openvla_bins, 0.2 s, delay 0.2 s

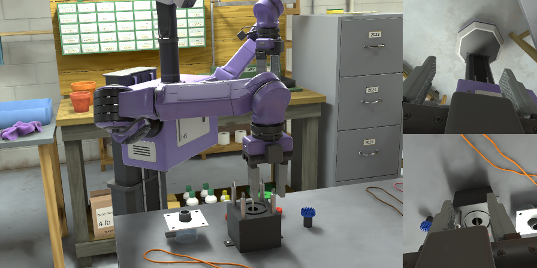R 141 123 1012, 4 97 26, -97 9 -21, 49. L 215 -183 1517, 4 96 26, -51 25 -82, 94. Base. Camera 550, -4 -96 -26

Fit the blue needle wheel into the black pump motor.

151 123 156 128 128 127 140 128 128 128 128 128 128 255 128 128 128
